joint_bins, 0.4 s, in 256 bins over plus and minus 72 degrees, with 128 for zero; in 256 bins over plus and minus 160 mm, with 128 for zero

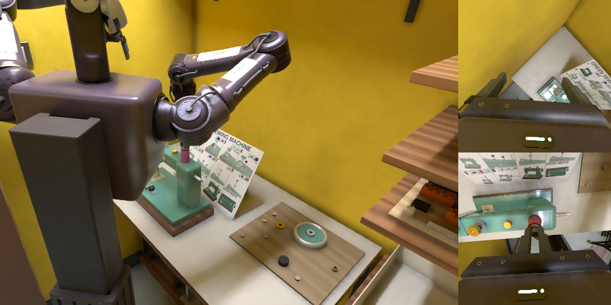R joints 129 41 -116 133 -71 22 -139, 349 -139 314, 0 0 -100, -66 -75 0, 13. L joints 147 27 -129 79 -74 34 137, 602 214 553, 39 -1 -92, -1 -100 1, 110. Torso joints 806. Base. Camera -601 -372 822, 87 7 -48, 11 -99 6

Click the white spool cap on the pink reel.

125 128 126 127 129 124 127 1 128 128 128 127 128 128 128 255 128 128 128 128
